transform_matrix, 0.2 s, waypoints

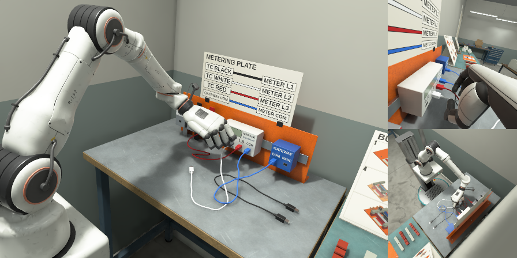R 732 -57 96, 41 -24 -88, -11 -97 22, 10, tips 24 44 155, 25 90 157, 9 61 105, -14 58 93, -30 55 85. Base. Camera -100 -543 596, 72 55 -42, 63 -77 8
matrix: 0.908 -0.107 0.405 0.732 -0.006 -0.970 -0.243 -0.057 0.419 0.219 -0.881 0.096; gripper: 0.010; thumb: 0.024 0.044 0.155; index: 0.025 0.090 0.157; middle: 0.009 0.061 0.105; ring: -0.014 0.058 0.093; little: -0.030 0.055 0.085
base: 0.000 0.000 0.000

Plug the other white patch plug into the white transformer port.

matrix: 0.910 0.016 0.414 0.704 0.092 -0.982 -0.164 -0.047 0.404 0.188 -0.895 0.102; thumb: 0.025 0.044 0.155; ring: -0.014 0.057 0.094; little: -0.030 0.056 0.085
